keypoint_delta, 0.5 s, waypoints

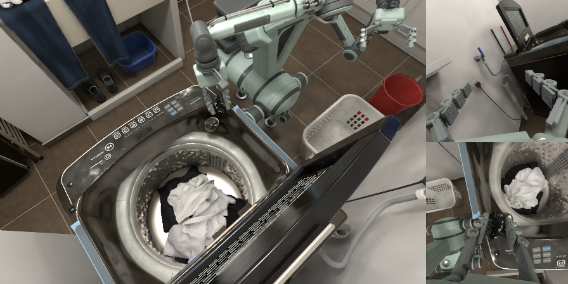R 28 643 408, 21 96 -20, -95 15 -29, 38. L 576 567 583, -28 7 -96, -91 28 29, 116. Camera 1632, 1 92 40, 100 -1 0

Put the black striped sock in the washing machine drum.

R491486476490500493508496498 L500500500
